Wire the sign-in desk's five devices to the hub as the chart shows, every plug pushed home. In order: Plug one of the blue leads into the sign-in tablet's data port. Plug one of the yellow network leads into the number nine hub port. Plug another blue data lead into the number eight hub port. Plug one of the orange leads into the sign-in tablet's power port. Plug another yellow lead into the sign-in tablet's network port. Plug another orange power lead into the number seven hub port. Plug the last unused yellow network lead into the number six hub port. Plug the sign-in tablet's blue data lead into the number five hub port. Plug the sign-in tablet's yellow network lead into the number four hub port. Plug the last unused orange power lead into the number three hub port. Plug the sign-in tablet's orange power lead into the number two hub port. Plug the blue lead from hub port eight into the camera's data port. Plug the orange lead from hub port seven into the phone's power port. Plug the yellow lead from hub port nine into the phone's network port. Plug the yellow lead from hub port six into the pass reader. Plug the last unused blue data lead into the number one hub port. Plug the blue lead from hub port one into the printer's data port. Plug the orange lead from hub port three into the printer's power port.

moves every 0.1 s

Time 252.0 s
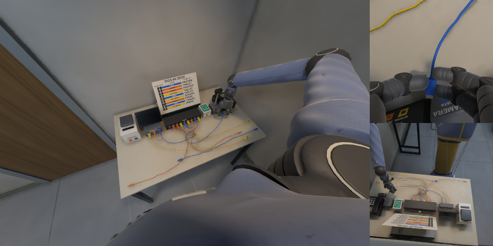C552 R588713438503600503400503505006t500484658i515510660m485515660e639560367

R498511502500483501500
R498513501500483500500
R498512501500483501500
R498512501500483501500
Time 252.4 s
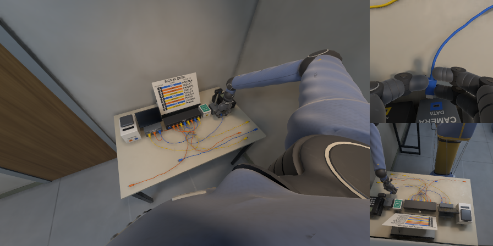C552 R588720440501600502402501478006t500484659i515510660m485515660e635562369

R498511503501483500500
R497510506500484500500e490514505
R494509510500489501500
R493509513500495500500
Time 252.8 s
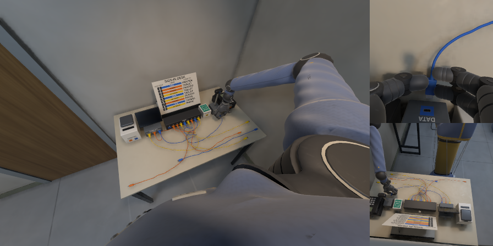C552 R586725443499600502410500457006t500484659i515510660m485515660e632566371

R493505514
R494502511
R497500505501500500500
R498498501
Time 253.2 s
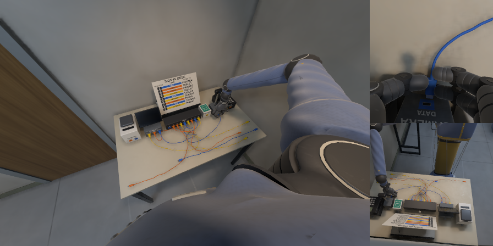C553 R584727448499600502410500456006t500484659i515510660m485515660e627568374

hold
hold
R500498502500501501500
R500497504500501502500
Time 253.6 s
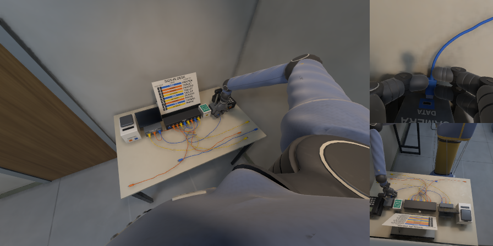C552 R584727448499600503410500456006t500484659i515510660m485515660e627568374

R499497505
R498497504
R497498503
R498498502
